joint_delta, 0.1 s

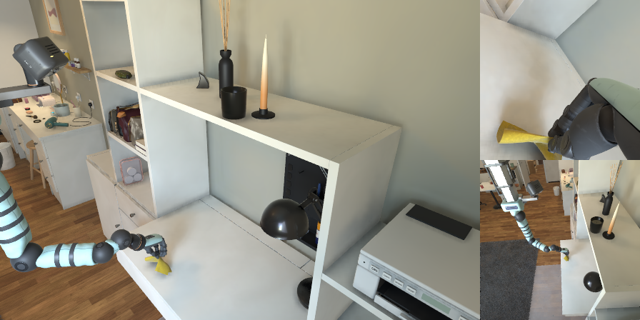R joints 35 -1 97 -46 -46 -11, 453 -123 68, 24 -15 -96, 92 34 18, 0, tips 14 37 126, 21 49 125, 5 48 125, -11 47 122, -28 48 110. Torso joints 342. Base. Camera -12 -1134 1056, 61 65 -45, 73 -68 0

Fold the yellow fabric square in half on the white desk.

R479513498523498474500t502515495i499495498m500497498r500500500l500500500 B500500500
